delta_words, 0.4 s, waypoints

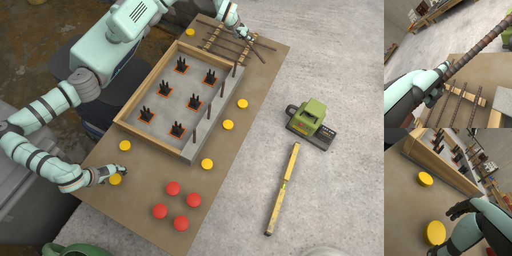R -290 977 318, 0 100 0, 85 0 53, 66, tips 12 0 105, 18 78 106, 3 78 106. L 200 875 886, -8 99 -6, -83 -10 -55, 0, tips 54 -81 66, 19 -38 47, 4 -38 46. Base. Camera 1217, 0 88 47, 100 0 0

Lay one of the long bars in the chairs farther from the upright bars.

R right 0 close 1t500500500i500500500m500499500 L left 63 up 17 near 74 cw 18 tipleft 1t500500501i501499500m500498499
